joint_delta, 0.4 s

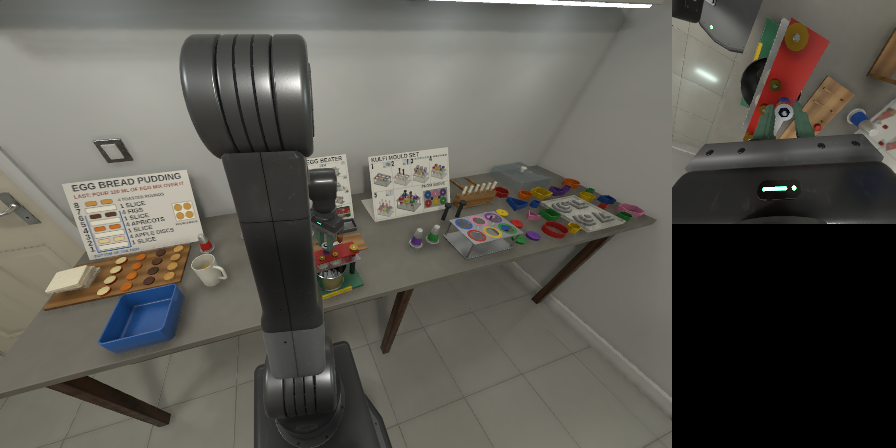R joints 10 20 104 0 55 -136, 413 -126 168, 0 0 -100, 80 60 0, 26. Torso joints 475. Base. Camera -88 -23 686, 74 -20 -65, -27 -96 0

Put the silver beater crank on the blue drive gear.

R501502498501502498476 B500500500
